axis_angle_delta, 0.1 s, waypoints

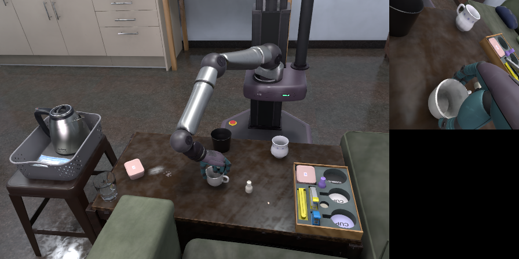R 588 -176 52, 0 0 -100, -51 86 0, 62, tips 15 9 125, 24 86 126, 6 86 125, -10 40 61, -21 39 55. Base. Camera 1445 7 908, -78 -22 -59, -21 97 -9

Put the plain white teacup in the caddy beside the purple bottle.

position: -0.2 1.0 4.0; rotation: 0.01 0.02 -1.00 6.4; gripper: 4.8; thumb: 0.0 1.4 -0.1; index: -0.1 -0.7 0.0; middle: 0.0 -0.7 -0.1; ring: 0.0 0.1 -0.3; little: 0.0 0.1 -0.3
base: 0.0 0.0 0.0
